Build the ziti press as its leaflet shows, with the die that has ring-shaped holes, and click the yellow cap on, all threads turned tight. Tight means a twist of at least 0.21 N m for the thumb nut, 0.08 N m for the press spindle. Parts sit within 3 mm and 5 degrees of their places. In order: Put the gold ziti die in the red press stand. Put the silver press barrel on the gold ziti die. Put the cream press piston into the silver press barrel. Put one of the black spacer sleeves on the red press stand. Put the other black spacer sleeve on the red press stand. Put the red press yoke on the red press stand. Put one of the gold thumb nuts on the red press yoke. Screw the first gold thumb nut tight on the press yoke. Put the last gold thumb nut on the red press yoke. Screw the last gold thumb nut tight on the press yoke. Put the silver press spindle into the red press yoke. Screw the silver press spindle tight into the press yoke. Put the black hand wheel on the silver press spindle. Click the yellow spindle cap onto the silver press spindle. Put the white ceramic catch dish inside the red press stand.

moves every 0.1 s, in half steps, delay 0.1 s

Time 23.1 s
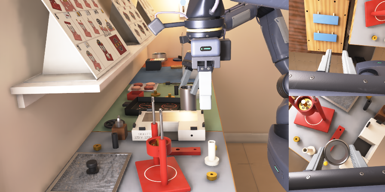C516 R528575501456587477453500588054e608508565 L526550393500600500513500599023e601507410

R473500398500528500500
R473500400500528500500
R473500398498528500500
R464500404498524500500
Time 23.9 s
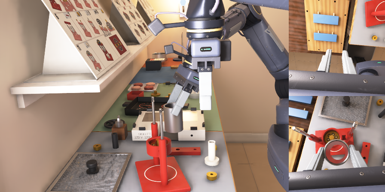C516 R509576461451587492484500599054e581519528 L526550393500600500513500599023e601507410

R465518484
R486518495
R498508500
hold
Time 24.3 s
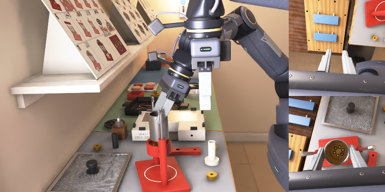C516 R502580457451587492484500599054e578523524 L526550393500600500513499599023e601507410

hold
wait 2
R503496503
R503496505
R503496505
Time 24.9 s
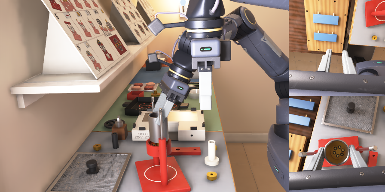C516 R502580457451587492484500599054e578523525 L526550393500600501513499599023e601507410

hold
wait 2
R501500504
R501504504
R501506504
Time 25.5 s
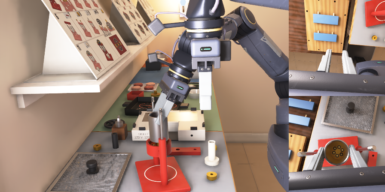C516 R502581458451587492484500599054e577523525 L526550393500600501513499599023e601507410

R502506501
R502506501
R502506501e493506504
R503506503
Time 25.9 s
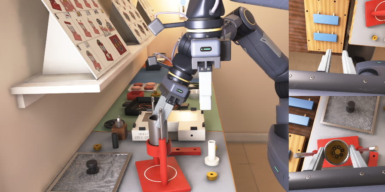C516 R502583458451587492484500599054e577523525 L526550393500600501513499599023e601507410

R502506501
R504506501
R504504501
R505502503
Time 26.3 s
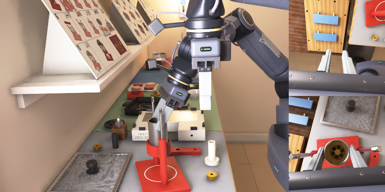C516 R502585457451587492484500599054e576524525 L526550393500600501513499599023e601506410

hold
hold
R502500501500500500511 L513510519500500500521
L526522539
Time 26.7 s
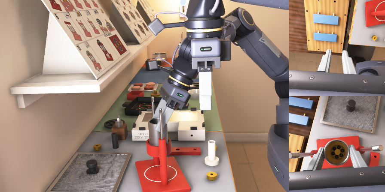C516 R502585458450586492484500599054e576524526 L526550393500600501513499599023e602506410

L540534560
L546542571
R503500503 L552546578
L552546578
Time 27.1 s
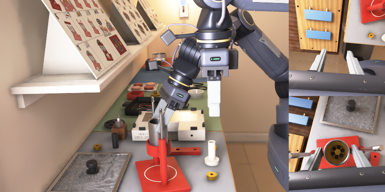C516 R502585458450587492484500599065e576524526 L534559406500600500513500599044e614504410

L546548577
R502494501 L539548573500500500500
R513476503 L525540558
R524454506 L514530546
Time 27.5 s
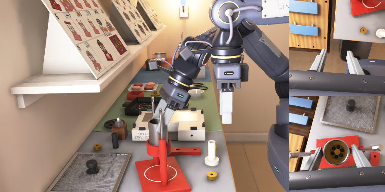C516 R502585458451587492484500599065e577523526 L543569421500600500513500599044e620504409

R533446517500502498500 L511534551
R537454534501504496500 L510542564500502500500
R546462561502510491500 L505550579
R554470584501514487500 L503550588
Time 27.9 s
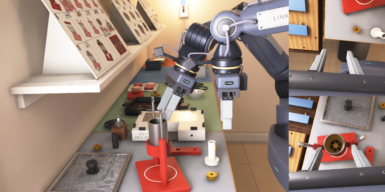C516 R509575463452588493486500599065e583517532 L545577433500600500514500599044e617504410

R559474595501514485500 L502552592
R561474596501514485500 L502550592
R560474594502516485500e547478565 L502550590
R559474597500516484500 L502550592
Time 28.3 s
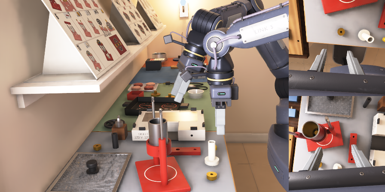C516 R521569482460592498497500600065e594510546 L545589452500600499514501599044e605504414

R555476598500516484500 L500550591
R556474600500516484500 L500548584
R554474602500516484500 L502538567
R548474601498516484500 L503524547
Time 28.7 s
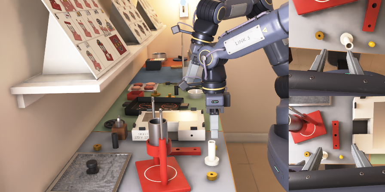C516 R532564502471596502509500600065e606507558 L544600470501600499514501599044e593506422

R546472602498516484500 L502512524
R542474601498516484500
R538474604498516484500
R534474603499516486500
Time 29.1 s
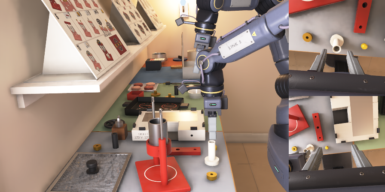C516 R541559524482598503520501598065e619505565 L545602475500600500514500599044e591506424

R530472606499516486500
R530472604496516484500
R527474600496516484500
R526476597497514486500
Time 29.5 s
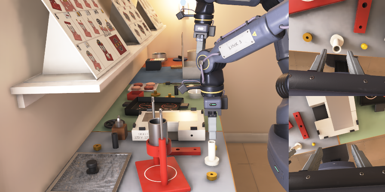C516 R548553546493600501531501595065e627505567 L545602475500600500514500599044e591506424

R522480579498510490500
R516484558498508492500
R509492529
hold
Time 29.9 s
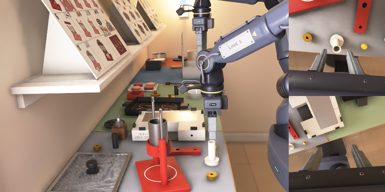C516 R551549561500600499538501592065e628505568 L545602475500600500514500599044e591506424

R502498500
hold
L502502500
L500518500
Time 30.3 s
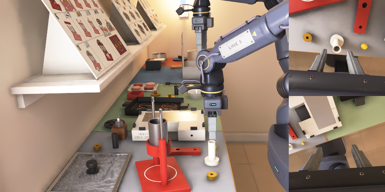C516 R551549562500600500538500592065e628505568 L545602475500600500514500599044e591506424

L500536498
L501540498
L502534500
L502520500
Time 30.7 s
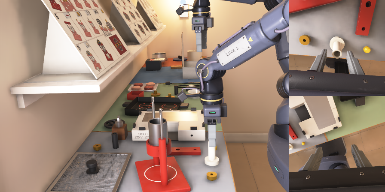C516 R551549562500600500538500592065e628505568 L544610475500600500514500599044e587508426

hold
hold
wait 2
L502500500500500500469
hold
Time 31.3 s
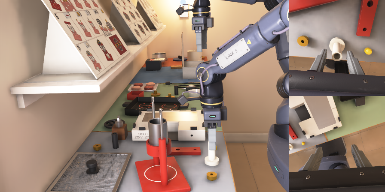C516 R551549562500600500538500592065e628505568 L544611475500600500514500599044e586508426

hold
hold
hold
hold
